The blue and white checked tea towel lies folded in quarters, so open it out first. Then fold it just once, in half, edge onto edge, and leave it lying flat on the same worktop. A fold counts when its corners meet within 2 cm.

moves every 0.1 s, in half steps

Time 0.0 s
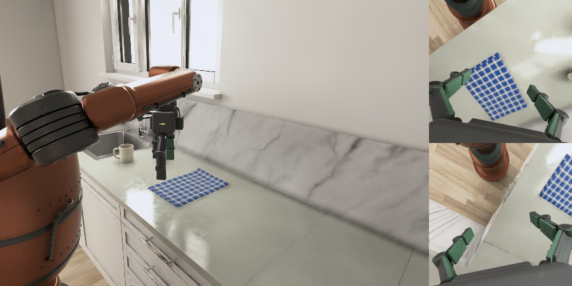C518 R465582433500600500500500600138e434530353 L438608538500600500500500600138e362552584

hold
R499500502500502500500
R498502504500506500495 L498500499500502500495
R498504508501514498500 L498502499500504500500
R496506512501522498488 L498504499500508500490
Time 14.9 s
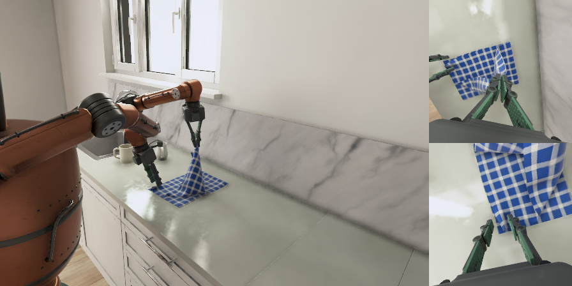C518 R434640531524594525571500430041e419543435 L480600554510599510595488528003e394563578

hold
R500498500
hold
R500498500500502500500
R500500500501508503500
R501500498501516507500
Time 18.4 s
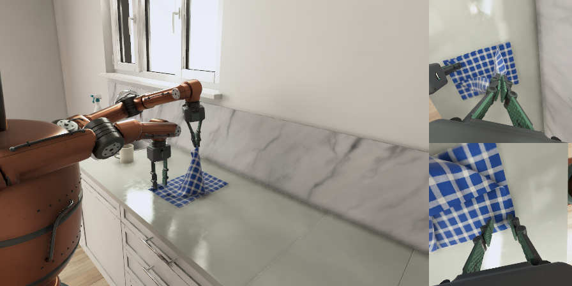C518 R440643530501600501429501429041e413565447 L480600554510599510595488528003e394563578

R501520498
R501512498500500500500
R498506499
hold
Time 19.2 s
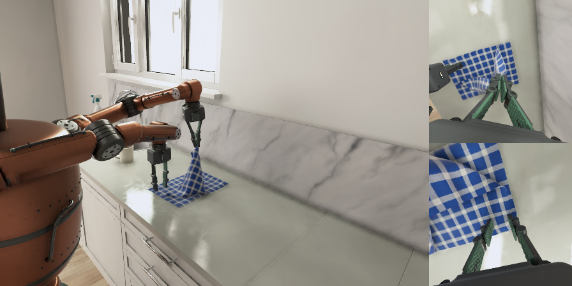C518 R440645530501600501429502429041e413566447 L480600554510599510595488528003e394563578

R500500500500500500493
hold
R502500501501500498490
hold
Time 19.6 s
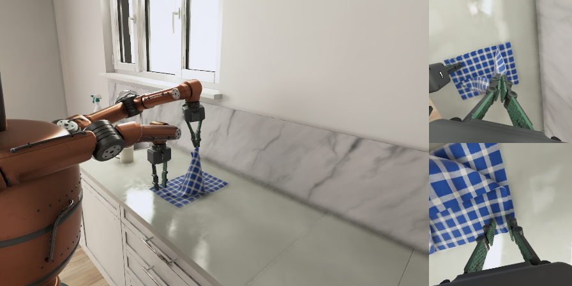C518 R440646530501600501429502429029e413566447 L480600554510599510595488528003e394563578

R502500501501500498490
R502500501
R502500501500500500488
R502500501
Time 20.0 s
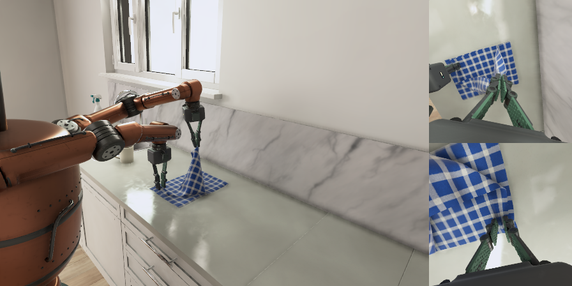C518 R441646531502600501429502429014e413566447 L480600554510599510595488528003e394563578

R502500501500500500492
hold
R501498498502500501495
R501498498
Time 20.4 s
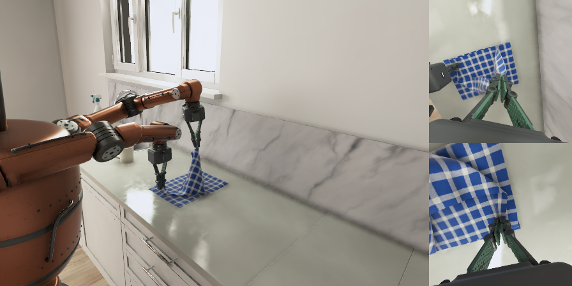C518 R441646531501600502429502429003e412567447 L480600554510599510595488528003e394563578

hold
hold
hold
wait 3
R496490500501498498500 L495492504501502498500
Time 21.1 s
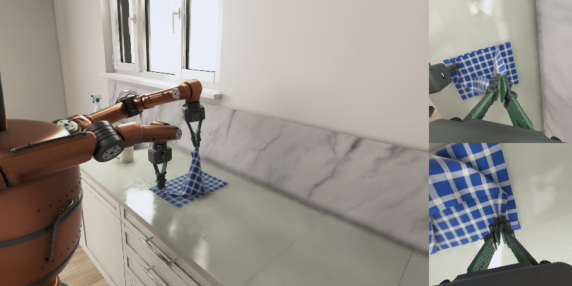C518 R441646531501600502429502429003e413567447 L480600554510599510595488528003e394563578

R488476501504494497500 L492484512500504496500
R476452499510488494500 L484470523501510494500
R463428497513482491500 L477460533505514491500
R452406498519478489500 L471448544505518489500
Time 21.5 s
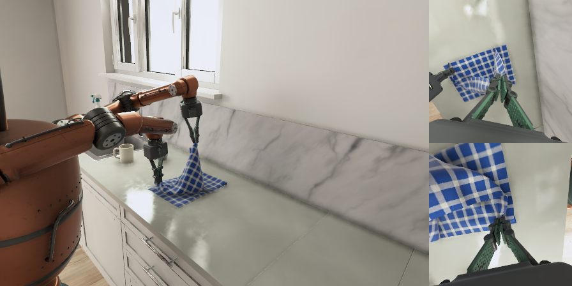C518 R437637531505600508435510424003e415555443 L477595559514598511596483522003e390561580

R445392499520474488500 L467440551507520486500
R440384499520472488500 L464432558507522486500
R438382498520472488500 L461432559510522485500
R440382499521472486500 L462432557509522487500
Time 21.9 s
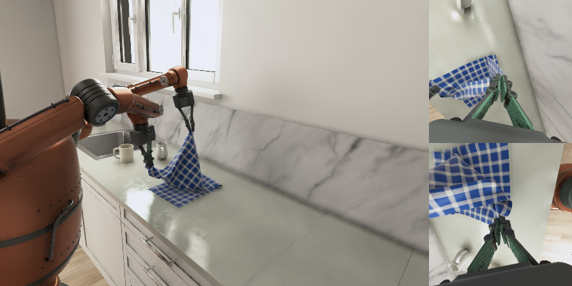C518 R427617531511597522450525417003e415533433 L471584569525596513596474508003e377555583

R440382499520472483500 L465434556512522486500
R440384499518472482500 L464432558512522486500
R440384499518472482500 L463432560512522486500
R440384499519474480500 L461432559512522486500
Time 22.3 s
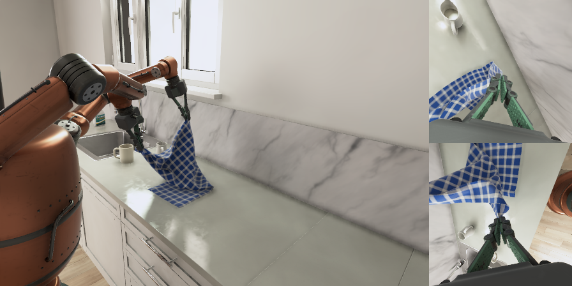C518 R416596531517592536468540414003e410517424 L465572580535593515594466493003e363548583

R442384500517474480500 L464432558514520487500
R442384500518474478500 L465432556514520487500
R442386500516474477500 L464432558514520487500
R444384501516474477500 L465430556514520485500
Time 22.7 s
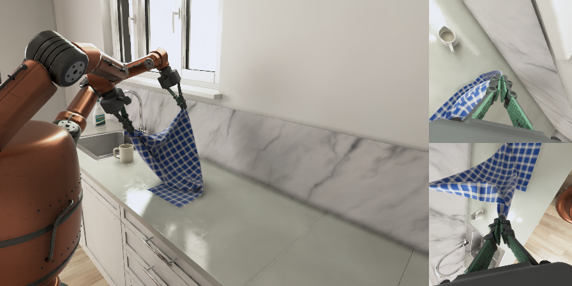C518 R406576531523584549488552415003e403505415 L459560590544588517589459479003e350542581

R445384501514474476500 L465426552514520485500
R448382505514474476500 L468416545514522480500
R451382509514472473500 L470410536513522480500
R454380510512470472500 L472402533513522475500
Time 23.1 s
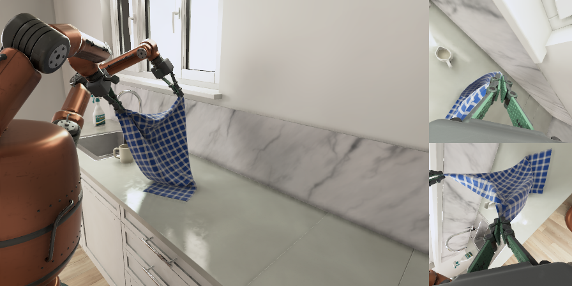C518 R397555533527576560511559420003e397497408 L453545598557581517580452464003e340538578

R458380512510468471500 L475400528513522475500
R460378513511470470500 L476396526514522473500
R460380513511470470500 L477396524514522473500
R459380515512470468500 L476396526514520473500
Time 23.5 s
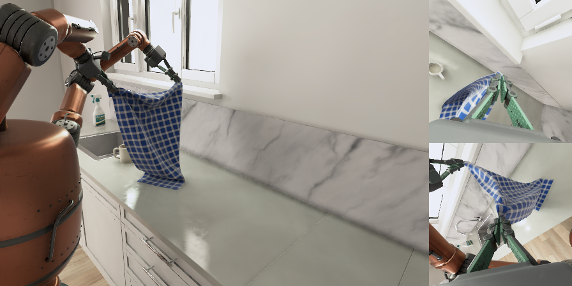C518 R389534535528567569536559428003e392493405 L449527603571569514565443450003e335538577

R458378512510472467500 L476396526516518472500
R460378513510474467500 L477396524516518472500
R460380513511474465500 L477396524516518472500
R459380515511476465500 L477396524516516472500
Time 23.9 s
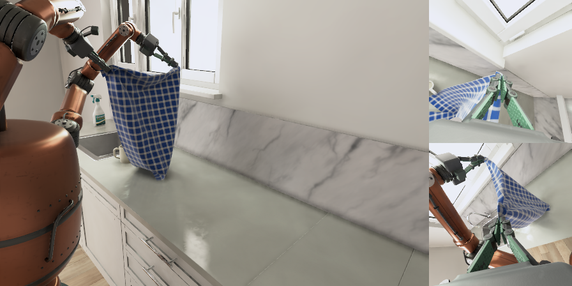C518 R382512538528556577560553440003e388490404 L445509608583555511549439437003e334539578

R459382515509476464500 L478398525519516472500
R462392512508480466500 L479406523518512473500
R466406510508482471500e485494512 L481418520516510477500
R477430506509488478500e496500512 L486440513511508483500
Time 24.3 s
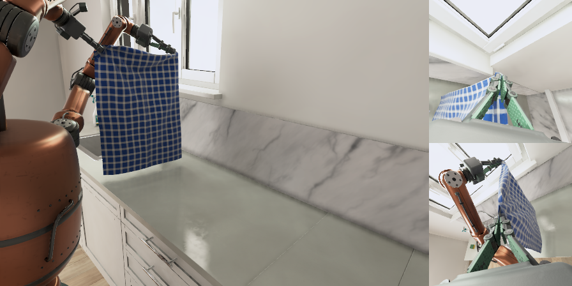C518 R375494540529547583576542450003e382489406 L441493612591541509534440428003e338540579

R485452503505492485500e504502511 L494460508508506488500
R495476502e504504506 L498480504
R497490501502498496500e501502503
hold
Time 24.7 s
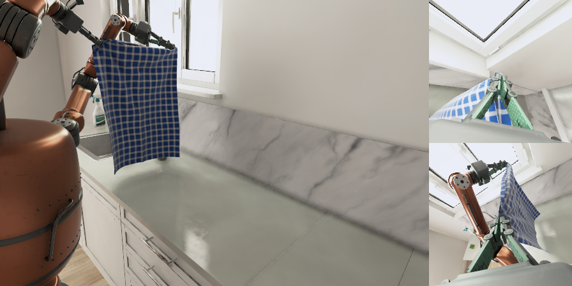C518 R374489541529544585579539453003e383489408 L440490613592537508530440426003e339540579

hold
L501498498
hold
hold
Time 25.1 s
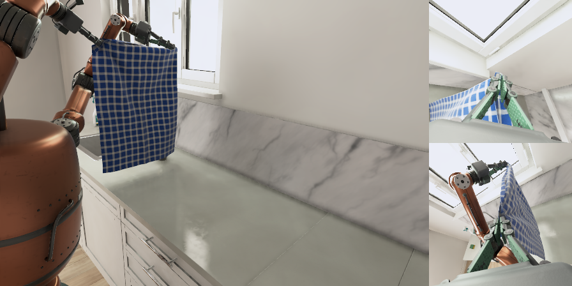C518 R374489541529544585579539453003e383489407 L440489613592537508531440426003e340540579

hold
hold
R500498496 L500498496
L500496496
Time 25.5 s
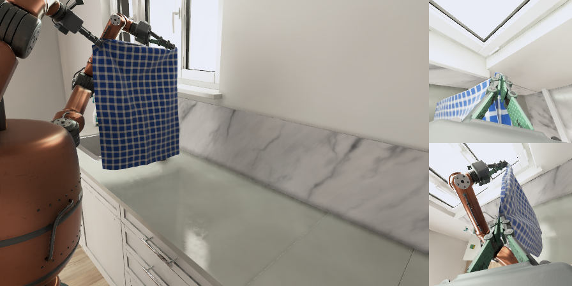C518 R374489541529544585579539453003e383489407 L440489613592538508531440426003e340540579

hold
hold
hold
R499498497
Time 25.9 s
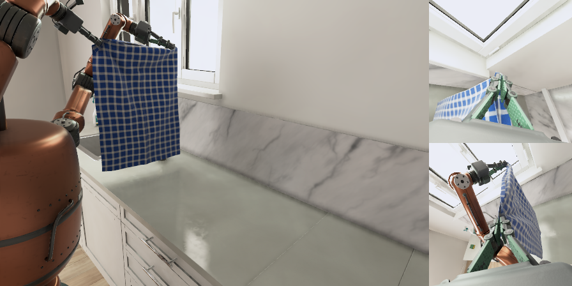C518 R374489541529544585579539453003e383489407 L440489613592538508531440426003e340540579

hold
hold
hold
hold
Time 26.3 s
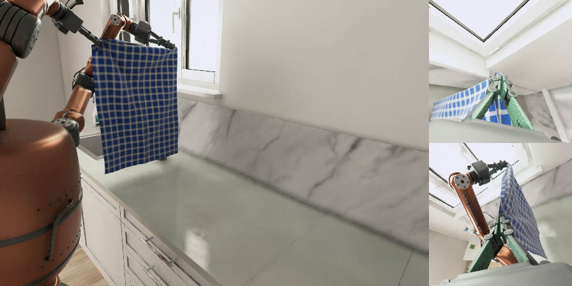C518 R374489541529544585579539453003e383489407 L440489613592538508531440426003e340540579

hold
hold
hold
hold
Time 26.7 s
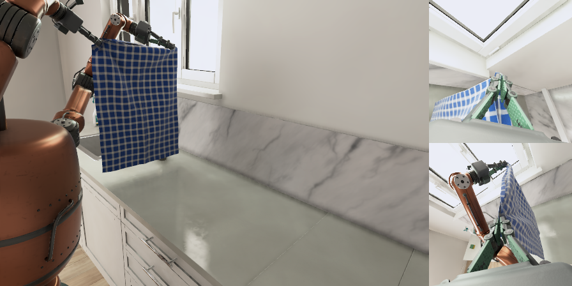C518 R374489541529544585579539453003e383489407 L440489613592538508531440426003e340540579

hold
hold
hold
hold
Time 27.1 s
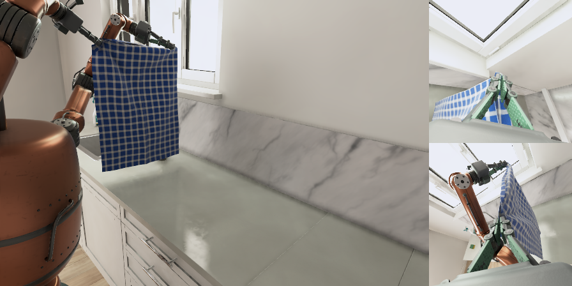C518 R374489541529544585579539453003e383489407 L440489613592537508531440426003e340540579

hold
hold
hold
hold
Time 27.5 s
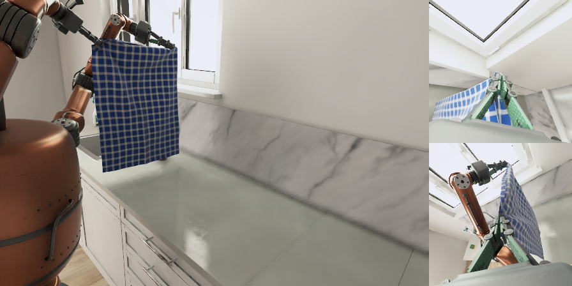C518 R374489541529544585579539453003e383489407 L440489613592537508531440426003e340540579

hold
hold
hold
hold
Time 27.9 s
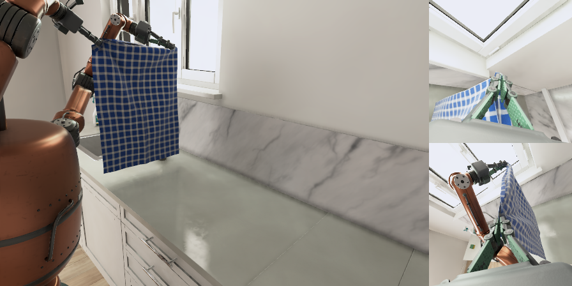C518 R374489541529544585579539453003e383489407 L440489613592537508531440426003e340540579

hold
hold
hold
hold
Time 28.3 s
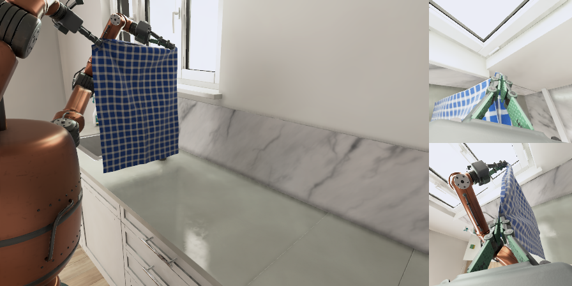C518 R374489541529544585579539453003e383489407 L440489613592537508531440426003e340540579

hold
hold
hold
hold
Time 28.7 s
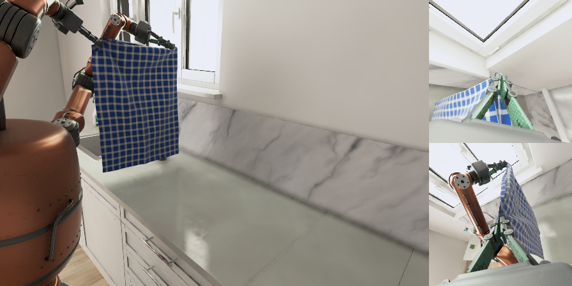C518 R374489541529544585579539453003e383489407 L440489613592537508531440426003e340540579

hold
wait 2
R511504488497500501500 L513504488
R525510477495500502500 L527510478501500503500
R553520457491500504500 L550520458500500504500
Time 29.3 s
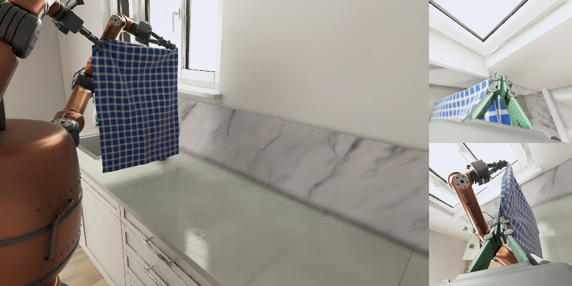C518 R376490539529545584579538452003e384489406 L442490612592538508531440426003e340540579

R575528441487500504500 L575528441501500507500
R589538431482502504500 L587538430500500509500
R589546426478502504500 L592546425499500511500
R584558428472504502500 L585558426498500513500
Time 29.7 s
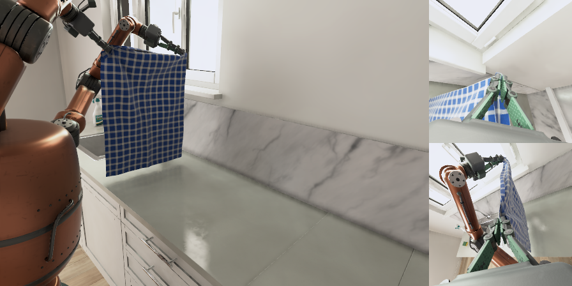C518 R390496528528554579578536448003e395492398 L456496600590543508534442426003e346540580

R577568432469506500500 L578570430498500517500
R571580435466508496500 L573580432498500517500
R567584435468508497500 L568586432497502519500
R566590437470506498500 L565590434498502517500
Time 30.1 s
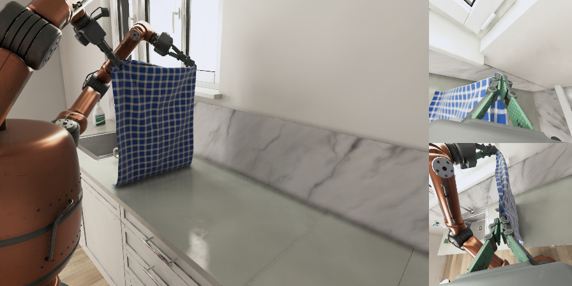C518 R403509517532567567576525439003e401494393 L469510588585552508540445427003e353542582

R564592436474504503500 L564592436501500516500
R565596439477502506500 L563592438502500514500
R565598439480500508500 L563596438502500514500
R564596441482500509500 L563596438501500512500
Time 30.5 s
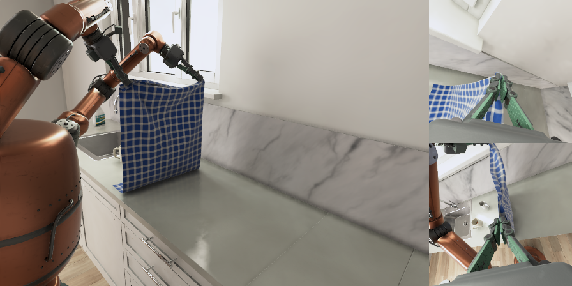C518 R414526506530577556574518435003e410499387 L481526577580560508545449427003e360545582

R562596440484500510500 L560598439501498512500
R562596440483500512500 L561596437501498512500
R562598440483500512500 L560596439501498512500e570532500
R564598441483500512500 L563596438501500512500e573534497
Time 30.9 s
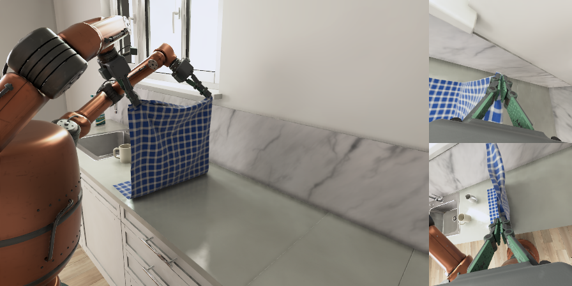C518 R425544495525584548573516434003e420507379 L491544566575566509550453427003e371550583

R564598441484500510500 L562596440501500512500e575536493
R561596441484500510500 L560596439503500513500e580538489
R562598440484500510500 L560596439503498513500
R565596439482500509500 L562596435501498512500
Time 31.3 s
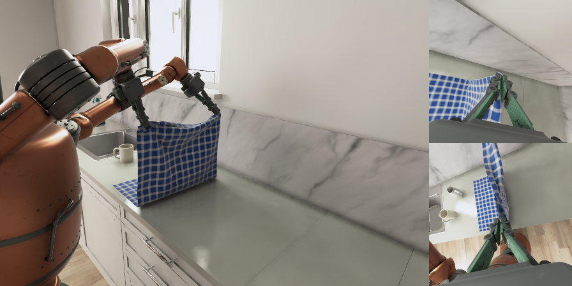C518 R437561485520590540573514433003e428516373 L502561556569571510554458427003e385557581

R565596439484500510500 L564594436500498509500
R566592437485500508500 L567590435500500509500
R568590433486500506500e526544466 L567588435498500508500
R571586431486500506500 L568584432498502508500
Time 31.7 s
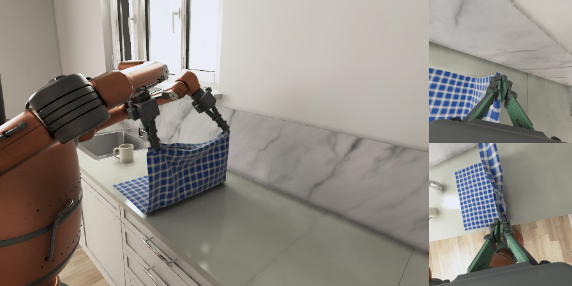C518 R449578474515594531572512432003e434525366 L514578544565575511557462427003e400565576

R571584431486500506500 L569584430497500505500
R573584432486500506500 L569584430497500505500
R572584433487500504500 L571586431497500505500
R573586432487502504500 L571584431497502505500
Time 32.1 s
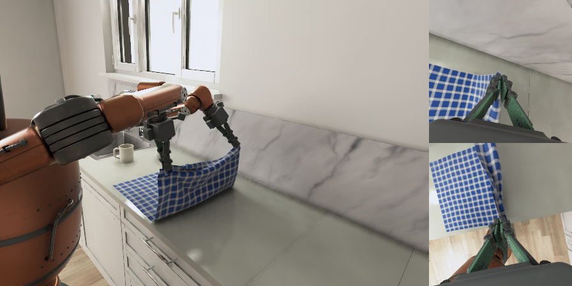C518 R462593461511597523572509431003e438534361 L527593532561578509558463428003e414573568

R571584431487502504500 L569584430497502505500
R571586431487500504500 L569582430497502505500
R570584433487500504500 L569582430497500505500
R570586433486500506500 L569584430497500505500
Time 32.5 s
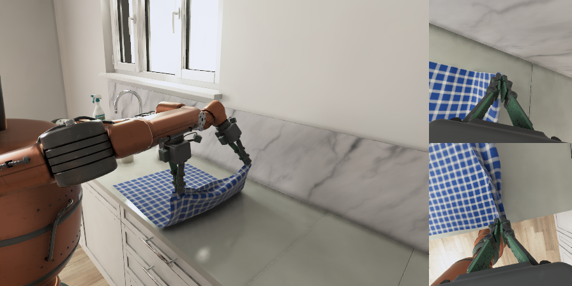C518 R474609449507599515571506430003e441543357 L539608519558581507559464428003e426580556

R570584433486500506500 L569586430497500505500
R573586432487500504500 L570584433497500505500
R571586431487500504500 L570584433497500505500
R571586431487500504500 L568582432498502504500
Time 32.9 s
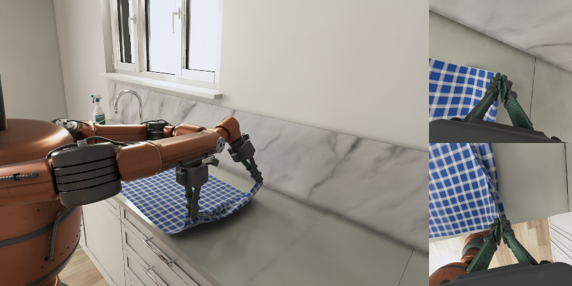C518 R487624437503600507571503430003e444552356 L552624507554584506561466428003e436586540

R569582434487500504500 L568580433498502504500
R563576442 L561572441498500499500
R555568449493500501500 L553562448498500495500
R542558456 L540552457501500489500
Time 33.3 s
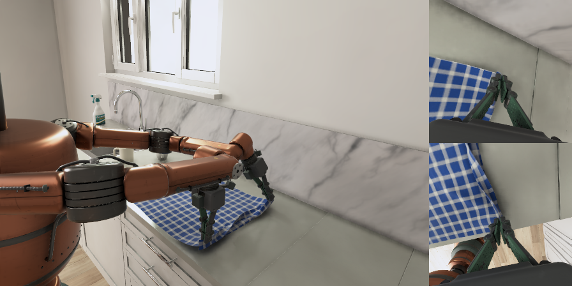C518 R499638426500600501571501430003e446561357 L563638496553585504561466428003e444591522

R533546465 L533540465501500485500
R523532476 L523528478501500485500
R515522483498502499506 L514518485501500489505
R505512489e501498503 L506506492
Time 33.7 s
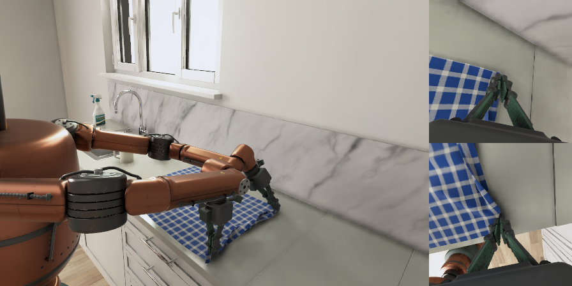C518 R504645421500600500571500430004e447565357 L568643491559580505558462428004e444595518

R499504493500500500518 L503496495499500497516
R493500492 L504486493500500496500
R488494489501500498521 L506476492500500496522
R488484489500506500500 L508462488500500496500
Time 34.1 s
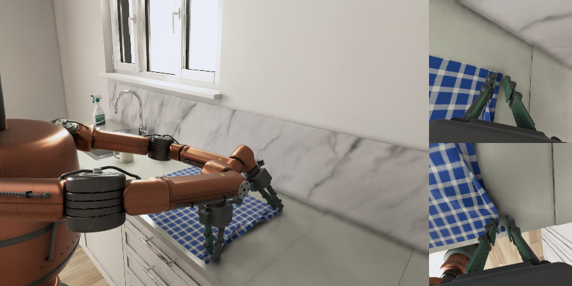C518 R503646419500600500571500430028e446564355 L569642490561579505557460428025e444595517

R488466492500510500512 L507450490500500496514
R488442501500518500500 L497436501500500500500
R480426512501520498500 L485430517503500504505
R460430538504516497500 L464438544504498511500
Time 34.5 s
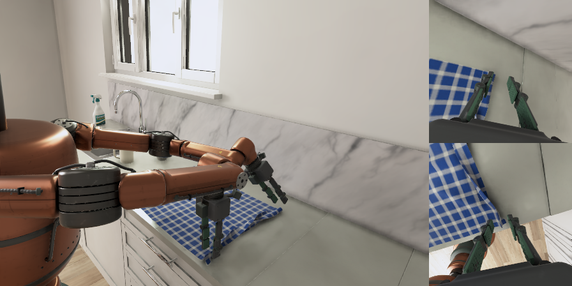C518 R501638419501600500564499423040e445559353 L569632489562579505557460428040e445590518

R439446563505506496500 L443458568505498516500e483466565
R421466581505498494500 L431474586505496521500
R414472591505494494500 L424480596507496522500
R411474592507494495500 L421484599506496523500
